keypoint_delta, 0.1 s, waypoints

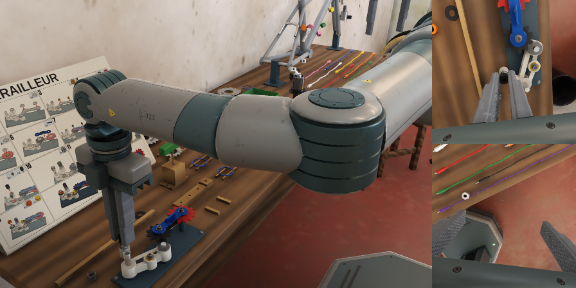R 605 314 1489, 0 100 0, 93 0 37, 128. L -166 477 568, 0 100 0, 83 0 -56, 15. Base. Camera 1323, 0 46 89, 100 0 0

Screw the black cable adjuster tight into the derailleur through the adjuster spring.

R500500500 L500500500482499503518499499 B500500500
